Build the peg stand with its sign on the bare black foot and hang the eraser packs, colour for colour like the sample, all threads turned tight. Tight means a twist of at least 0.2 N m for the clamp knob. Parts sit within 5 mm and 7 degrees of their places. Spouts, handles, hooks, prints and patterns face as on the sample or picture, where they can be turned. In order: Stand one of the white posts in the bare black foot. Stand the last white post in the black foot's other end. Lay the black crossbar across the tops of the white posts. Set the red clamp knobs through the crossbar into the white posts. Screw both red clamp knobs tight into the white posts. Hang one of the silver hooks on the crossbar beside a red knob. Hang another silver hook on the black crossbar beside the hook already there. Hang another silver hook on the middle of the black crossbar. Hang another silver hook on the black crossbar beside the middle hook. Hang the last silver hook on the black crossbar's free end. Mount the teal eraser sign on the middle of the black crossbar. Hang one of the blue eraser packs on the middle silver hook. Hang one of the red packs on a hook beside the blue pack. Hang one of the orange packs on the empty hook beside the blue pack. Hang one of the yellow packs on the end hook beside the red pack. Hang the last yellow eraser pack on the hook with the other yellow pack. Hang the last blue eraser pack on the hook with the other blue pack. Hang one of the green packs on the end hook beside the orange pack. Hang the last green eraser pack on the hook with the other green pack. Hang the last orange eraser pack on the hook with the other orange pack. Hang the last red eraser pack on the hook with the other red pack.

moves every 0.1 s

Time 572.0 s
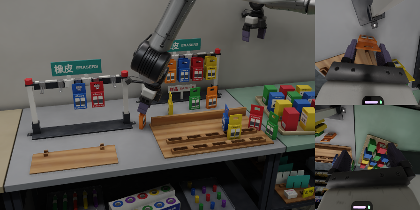C525 R622611668500600500585500553094e692561627 L489663578467594508524500597052e500585500

Le534514494
Le535514497
Le536513499
Le537511502
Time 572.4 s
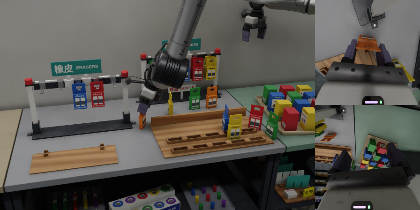C525 R622611668500600500585500553094e692561627 L488663578467594508524500597052e515590498

Le537510504
L500499500e535509506
L501493500e522505502
L500484500
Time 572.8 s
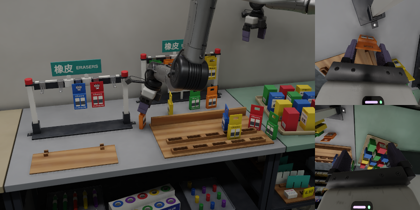C525 R622611668500600500585500553094e692561627 L489662578467594508524500597052e528594500

L495477496500502501500
L490473489500504500500
L480476477500509500500
L471481467500513500500
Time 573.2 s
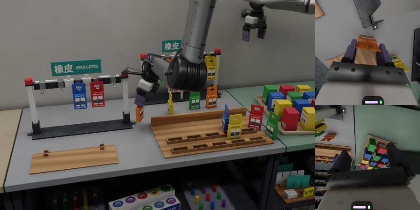C525 R622611669500600500585500553094e692561627 L485651573467594511531500595052e524591492

L465486462500516500500
L464488462500517500500
L462489464500517500500
L460489466500518500500e457462467
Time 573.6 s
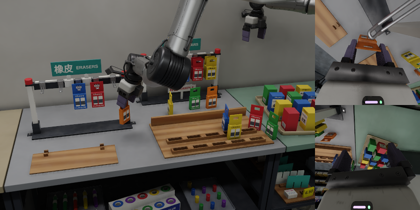C525 R622611668500600500585500553094e692561627 L469646557471594518553500585052e509580475

L457489469500518500500e454458473
L455488472500519500500e455457480
L455488476500519500500e457457487
L454488479500519500500
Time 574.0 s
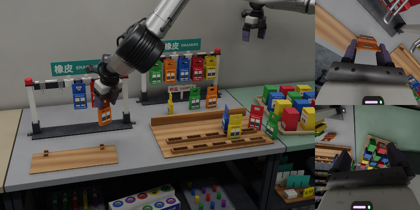C525 R622611668500600500585500553094e692561627 L451641545477594526574500567052e490562466

L453488484500519500500
L452488488500519500500
L451488492499519500500
L451488497500518500500
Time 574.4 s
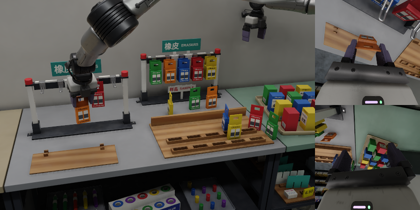C525 R622611668500600500585500553094e692561627 L430636539485594531590500544052e474546469

L453488504500517500500
L460491511500514500500
L474494516500509500500
L488498516
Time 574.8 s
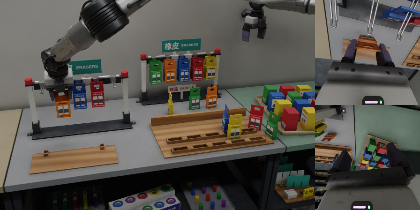C525 R622611668500600500585500553094e692561627 L413632543492594533597500525052e468547479

L496500510
L499501503500501500500
L500500500
hold
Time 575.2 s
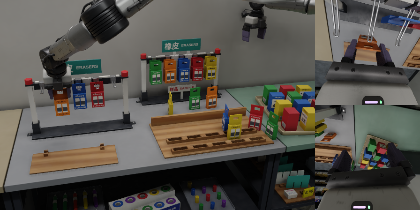C525 R622611668500600500585500553094e692561627 L412632545492594533597500524052e468549482

L500500501
L499501505500500501500
L499502510
L498504513
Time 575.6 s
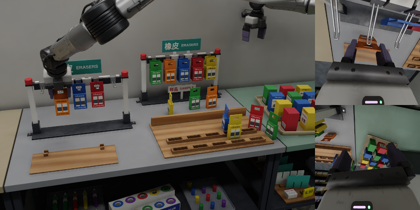C525 R622611668500600500585500553094e692561627 L412633548491594533597501524052e468550483

L496504514
L496502516
L496501518
L495501519
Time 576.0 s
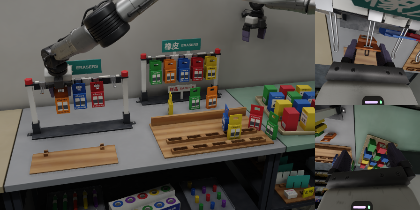C525 R622611668500600500585500553094e692561627 L411634553491594533597500524052e468554489

L495501519
L496502517
L497503512
L499503506
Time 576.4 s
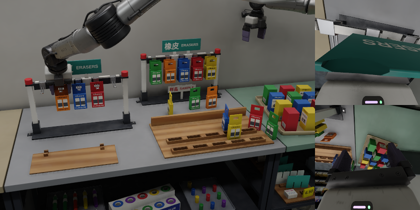C525 R622611668500600500585500553094e692561627 L409635561491594533597500524052e468556497

hold
hold
L500500500500500500510
L500500500500500500505
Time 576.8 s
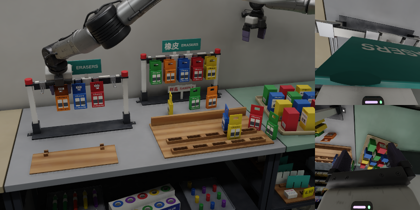C525 R622611668500600500585500553094e692561627 L409635562491594533597501524052e468557497

hold
hold
L500499500
L500492499
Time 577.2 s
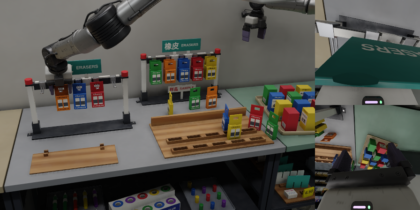C525 R622611668500600500585500553094e692561627 L409635562491594533597501524057e468557497

L500485497
L501477495
L505473495500501500509
L517469497500507500500
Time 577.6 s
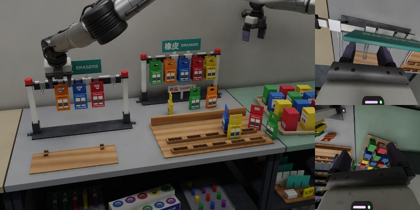C525 R622611668500600500585500553094e692561627 L410626560491594533597501523057e466551491

L532470498500513500500
L548480501500519499500
L560491505500524499500
L566498509500527499500
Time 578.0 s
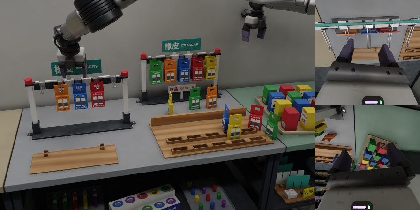C525 R622611668500600500585500553094e692561627 L428617561500594534600501498066e465541480

L566500511500528500500
L564500514500528500500
L564500517500527499500
L563500521500527499500
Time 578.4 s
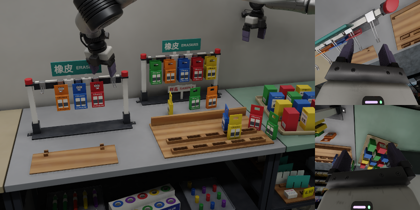C525 R622611668500600500585500553094e692561627 L455617566513594531591501459066e465541479

L561500524500527499500
L558500528500527500500
L556500531500526500500
L555500534500525499500
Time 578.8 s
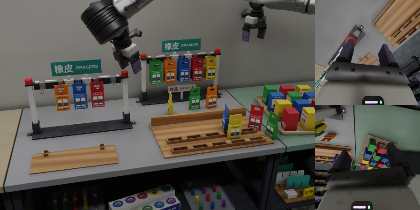C525 R622611668500600500585500553094e692561627 L480617577524594523568501427066e468552488

L552500536500524499500
L550501539500524500500
L547506540500524500500
L543518539500522500500
